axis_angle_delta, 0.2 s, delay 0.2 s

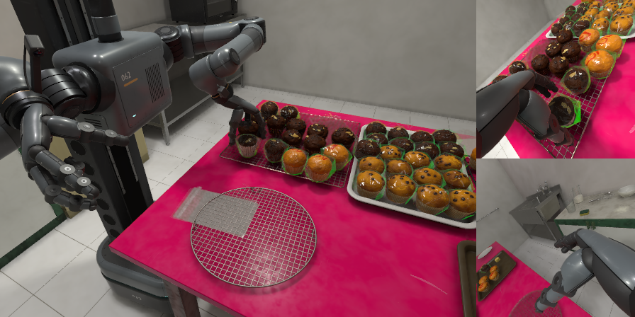R 371 -416 273, 82 30 -49, 28 -95 -10, 96, tips 17 -13 122, 29 106 124, 6 107 125, -13 40 67. L 432 34 72, 11 -22 -97, -65 -75 9, 85, tips 17 4 124, 28 -97 125, 6 -97 125, -13 -40 67. Camera 669 -652 509, -30 76 -58, 94 34 -3

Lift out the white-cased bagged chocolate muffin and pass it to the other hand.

right position: 0.0 0.0 0.0; thumb: 0.0 0.0 0.0; ring: 0.0 0.0 0.0
left position: 0.4 -0.1 -1.6; rotation: 0.01 0.00 1.00 1.0; gripper: 7.5; thumb: 0.0 -0.4 0.0; index: 0.0 0.5 0.0; middle: 0.0 0.5 0.0; ring: 0.0 0.0 0.0
